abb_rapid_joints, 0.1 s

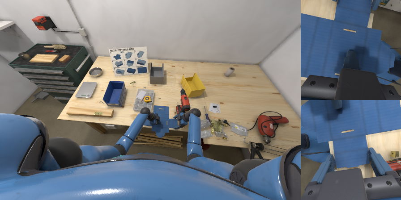R joints 9 3 88 25 -95 -99, 444 -180 838, -1 43 -90, 100 2 0, 85. L joints -21 4 83 30 -76 -72, 431 -39 829, 1 -52 -85, -100 -2 0, 0. Torso joints 771. Base. Camera 100 6 1684, 55 6 -83, 10 -99 0
T_ROB_R: MoveAbsJ [9.4,2.6,87.8,25.4,-94.8,-99.3], vmax, fine, tool0;
T_ROB_R: g_MoveTo 84.7;
T_ROB_L: MoveAbsJ [-21.5,3.8,82.8,30.1,-75.6,-72.2], vmax, fine, tool0;
T_ROB_L: g_MoveTo 0.0;
Set_torso [770.7];
Set_base [0.0,0.0,0.0];

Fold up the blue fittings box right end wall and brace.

T_ROB_R: MoveAbsJ [7.9,2.2,91.7,25.9,-97.4,-96.3], vmax, fine, tool0;
T_ROB_R: g_MoveTo 78.9;
T_ROB_L: MoveAbsJ [-21.6,3.9,82.0,30.1,-75.0,-72.4], vmax, fine, tool0;
Set_base [-0.1,-0.1,0.0];
